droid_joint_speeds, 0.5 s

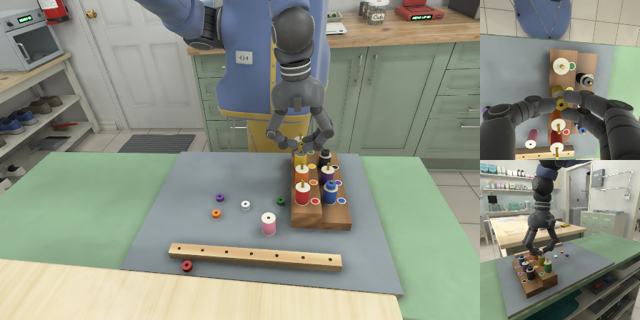R joints 125 5 -102 115 -60 26 105, 531 206 121, -2 10 -100, -17 98 10, 7, tips 0 -17 158, 15 13 160, -15 12 160. Torso joints 483. Camera 1080 272 509, -73 -30 -61, -32 94 -9

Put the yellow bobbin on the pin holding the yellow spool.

[-0.03, -0.01, -0.03, 0.01, 0.03, -0.04, 0.01, 1.00, 0.000, 0.000, 0.000, 0.000, 0.000, 0.000, 0.000, 0.000, 0.000, 0.002]
